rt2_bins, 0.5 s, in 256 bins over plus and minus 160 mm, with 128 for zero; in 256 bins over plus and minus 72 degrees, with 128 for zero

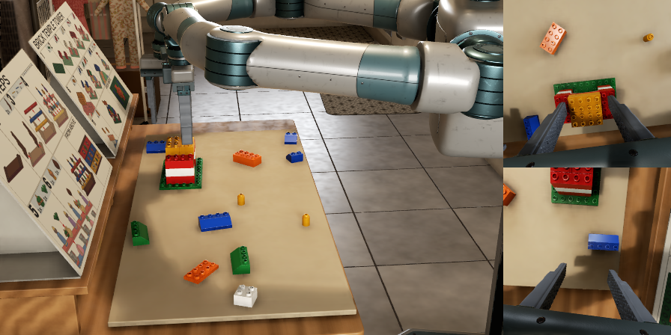R 764 -233 80, 0 0 -100, 99 11 0, 75. L 672 -37 121, -1 0 -100, -23 97 0, 75. Base. Camera 289 1445 711, 14 -90 -41, -99 -15 -2

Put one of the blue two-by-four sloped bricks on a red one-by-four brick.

0 131 139 125 127 128 56 105 96 198 128 128 128 193 105 128 128 128
